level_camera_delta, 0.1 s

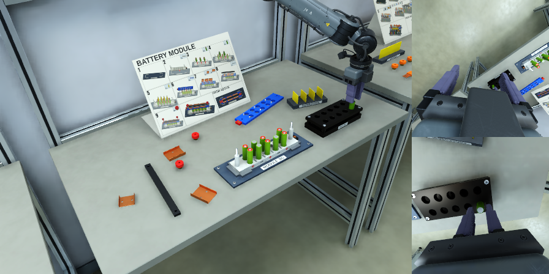R 486 655 1078, 0 100 0, 84 0 55, 28. L 544 398 764, 0 100 0, -95 0 31, 94. Base. Camera 747, -5 59 80, 100 8 0

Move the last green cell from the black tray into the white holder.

R500517500 L500500500
